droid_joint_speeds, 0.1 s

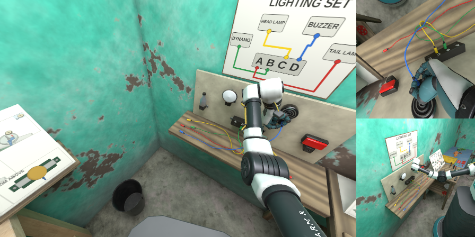R joints 59 -1 53 -29 -101 -96, 609 -358 206, 7 -90 -42, 12 43 -90, 0, tips 20 36 106, 19 57 108, 7 45 63, -10 43 56, -22 42 51. Torso joints 342. Base. Head 13 41. Camera 90 16 649, 71 17 -68, 22 -98 -1

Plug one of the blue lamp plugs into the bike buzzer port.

[-0.11, -0.01, 0.19, -0.02, -0.07, -0.03, 1.00, 0.000, 0.000, 0.000, 0.000, 0.000, 0.000, 0.000, 0.000, 0.000, 0.000, 0.000, 0.000, 0.000, 0.000, 0.000, 0.000, 0.000, 0.000, 0.00, 0.00, 0.00]
